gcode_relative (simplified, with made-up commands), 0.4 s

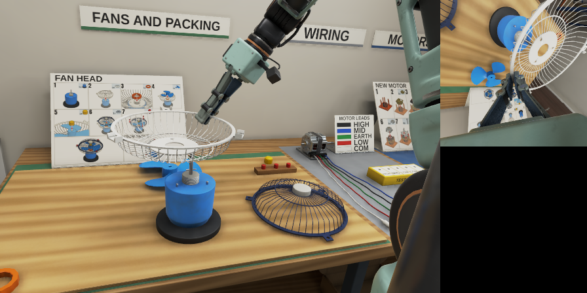R 554 202 246, 0 56 -83, -79 51 34, 6. Base. Camera -163 246 447, 93 -11 -36, -9 -99 7

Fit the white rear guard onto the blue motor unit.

G91 G1 X7.2 Y-30.6 Z-31.5 A-0.1 B-0.2 C0.1 S0.3
